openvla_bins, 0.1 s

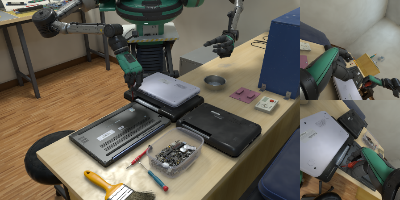R -69 -54 1056, -12 83 55, 74 44 -51, 9, tips 15 33 124, 24 58 125, 5 56 125, -10 43 56, -22 42 51. L 247 -215 1085, -89 27 -38, -46 -42 78, 42, tips 15 -18 124, 23 -75 126, 6 -75 125, -10 -40 66, -21 -39 60. Base. Camera 584, -2 -86 -51

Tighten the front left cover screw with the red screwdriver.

128 128 128 128 152 142 2 128 128 128 128 128 128 128 128 128 128 128 128 128 128 128 128 128 128 128 128 128 112 128 128 128 128 128 128 128 128 128 128 128 128 128 128 128 128 128 128
